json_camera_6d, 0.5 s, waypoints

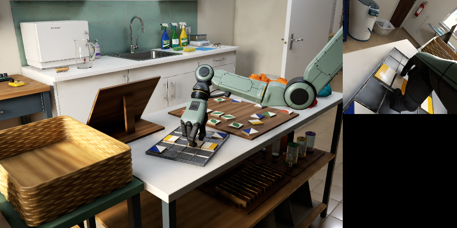R 95 111 1141, 2 95 33, -45 30 -84, 26, tips 22 25 129, 23 86 131, 8 54 76, -14 51 67. Base. Camera 488, -2 -95 -32
{"arm": {"position": [0.095, 0.111, 1.141], "rotation": [0.893, 0.130, -0.430, -0.449, 0.300, -0.842], "gripper": 0.026, "thumb": [0.022, 0.025, 0.129], "index": [0.023, 0.086, 0.131], "middle": [0.008, 0.054, 0.076], "ring": [-0.014, 0.051, 0.067]}, "base": [0.000, 0.000, 0.000]}

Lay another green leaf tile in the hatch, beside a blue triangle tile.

{"arm": {"position": [0.095, 0.091, 1.136], "rotation": [0.894, 0.130, -0.430, -0.448, 0.301, -0.842], "gripper": 0.031, "thumb": [0.022, 0.021, 0.130], "index": [0.022, 0.090, 0.131], "middle": [0.008, 0.052, 0.084], "ring": [-0.014, 0.050, 0.074]}, "base": [0.000, 0.000, 0.000]}
